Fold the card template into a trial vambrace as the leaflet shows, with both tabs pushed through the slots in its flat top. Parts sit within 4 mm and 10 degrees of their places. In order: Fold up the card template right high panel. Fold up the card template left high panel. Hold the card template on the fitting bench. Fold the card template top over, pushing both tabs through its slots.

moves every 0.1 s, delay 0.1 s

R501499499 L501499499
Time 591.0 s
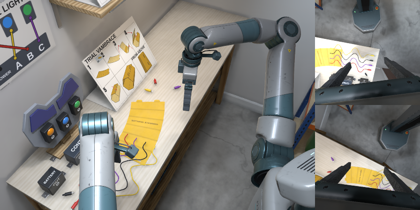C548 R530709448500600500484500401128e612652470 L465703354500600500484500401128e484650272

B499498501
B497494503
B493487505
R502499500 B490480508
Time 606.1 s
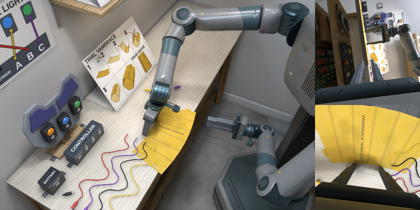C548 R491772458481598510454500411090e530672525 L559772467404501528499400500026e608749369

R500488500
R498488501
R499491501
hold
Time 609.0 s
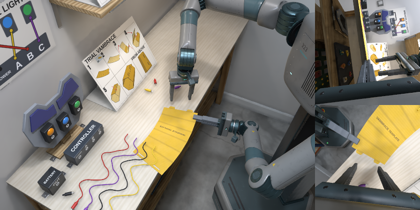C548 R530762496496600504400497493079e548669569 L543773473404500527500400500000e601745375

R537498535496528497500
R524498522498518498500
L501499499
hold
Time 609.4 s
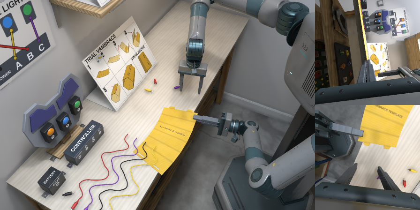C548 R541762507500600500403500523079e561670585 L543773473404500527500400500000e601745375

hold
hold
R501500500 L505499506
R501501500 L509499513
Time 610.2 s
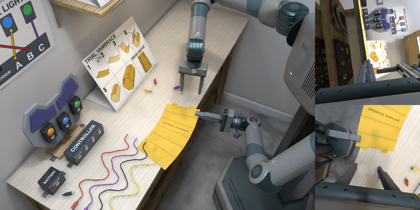C548 R542763507500600500403500524079e562670586 L547773480404500527500400500000e603748380

R501505500 L521499533
R501503499 L517499525
R501502499 L511499515
hold
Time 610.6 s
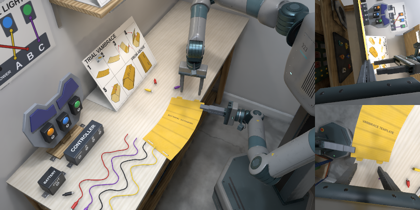C548 R542765508500600500403500524079e561670585 L553773491404500528500400500000e605750390

L503499503
hold
hold
hold
R501501500 L501496499
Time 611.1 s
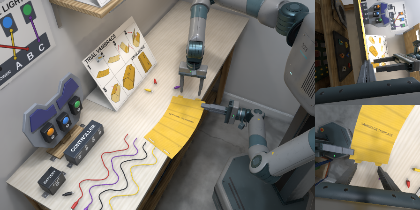C548 R542765507500600500403500524079e561670585 L554773492404500528500400500000e606751392

R500504500 L501493499
R499510501 L501488499
R499514501 L501485499
R500515500 L501484499
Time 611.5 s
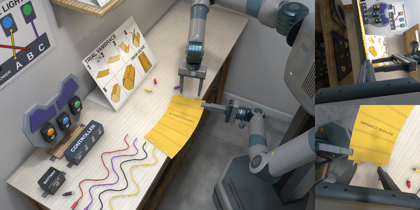C548 R541767508500600500403500524079e561671585 L554771492404500528500400500000e606751392

R501513500 L501486499
R501508499 L501490500
hold
hold
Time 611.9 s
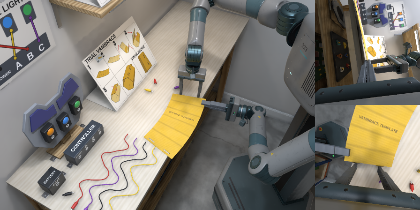C548 R541771508500600500403500524079e561673584 L554767492404500528500400500000e605750391

hold
hold
hold
hold
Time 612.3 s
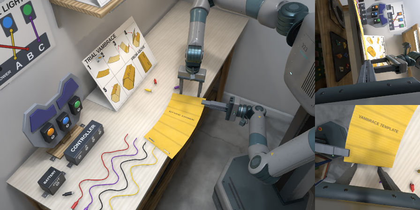C548 R541771508500600500403500524079e561673584 L554767492404500528500400500000e605750391

R502500499
hold
hold
R501499499
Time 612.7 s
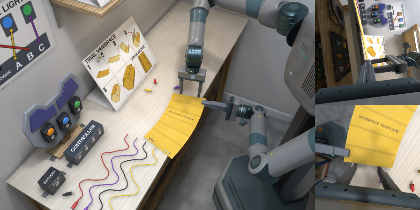C548 R541772508500600500403500524079e561673584 L554767492404500528500400500000e605750391

hold
hold
R501491499
R500483497
R497475491499501500500
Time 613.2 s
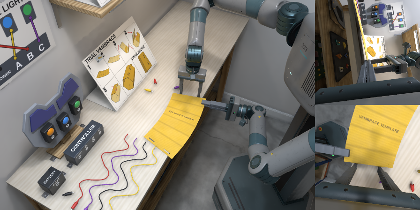C548 R541771508500600500403500524079e561673584 L554767492404500528500400500000e605750391

R492472482499503500500
R482476464499506500500e474491473 L502502500501501498500
R473485448500510500500 L501503499504501498500
R466493435500512500500 L500505498507500497500
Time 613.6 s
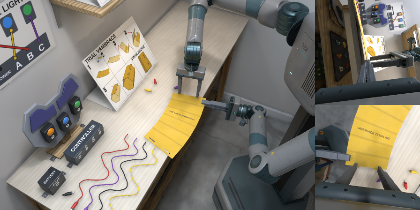C548 R538763502500600500404500528079e558671582 L555767492404500528500400499000e605750392

R462498428500513500500 L500506498509500496500e502502500
R461499426500514501500 L501506499508500496500
R461500425500514501500 L501505499507500497500
R462500425500514501500e467507426
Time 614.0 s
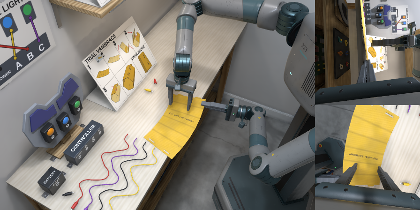C548 R525763479501600500409501542079e543672562 L554769492404501528496401490000e606751391

R463502427500513501500e472506426
R468508437500512501500
R475515451500509501500
R484522469499506501500
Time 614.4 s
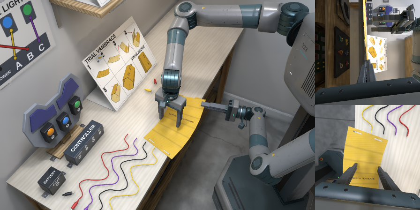C548 R513764457501600501416501554079e533674539 L554770492404501528495401488000e607751391

R492525484 L502498500501500499500
R497522494 L501495500507500497500
R500516499 L501489498515500494500
R501508500500500501500 L499483495525500490500
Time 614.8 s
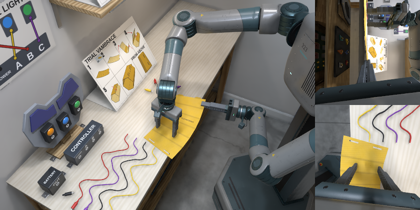C548 R510772451501600500418501557079e532679530 L554769492404502528493401484000e607751391

L498477492534500487500e504502483
L496474488540500484500e505503479
L494473485544499483500e507503476
R501502500 L493474481545499482500e510504473
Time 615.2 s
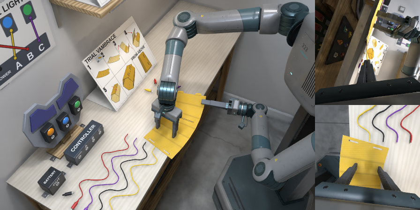C548 R510773451500600500418500558079e532680530 L553762490405506530479416450000e608752387

L491476478546499482500e512503471
L490479475546499482500e514503468
L490481473546499482500e516503467
L489485471545499481500e517503465
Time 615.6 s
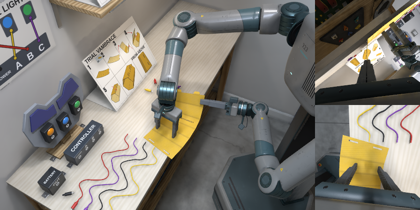C548 R510773451500600500418500558079e532680529 L551755483406510533466456417000e612753378

L488487469545499481500e519502463
L487492467545499481500e522501462
L487496467545499481500e525500462
L487501467545499481500e528501464
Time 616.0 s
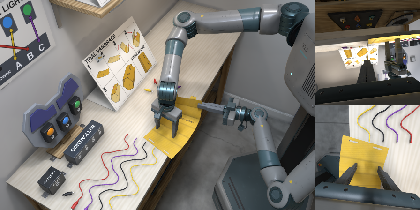C548 R510773451500600500418500557079e532680530 L546751474408512538463509408000e618754366

L488506467545500481500e531501467
L488511468545500481500e534503471
L489514470545500481500e537504477
L491517474543500482500e539506485
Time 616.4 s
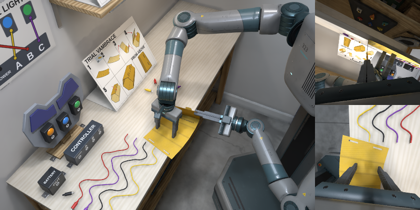C548 R510773451500600500418500557079e532680530 L542753463411511544470559425000e628754355

L492518478539500483500e537508493
L496514485529499487500e529507499
L499507494519499491500
L504497506509498495500
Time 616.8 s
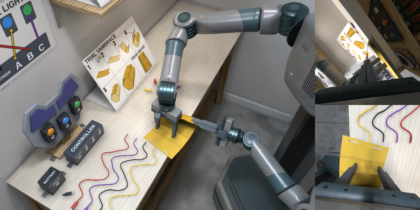C548 R510773451500600500418500558079e532680530 L539758457412508548484588456000e639757351

L509490516502497497500
L513487525499495498500
L516488532497495499500e498512536
L517495535497494501500e504514542
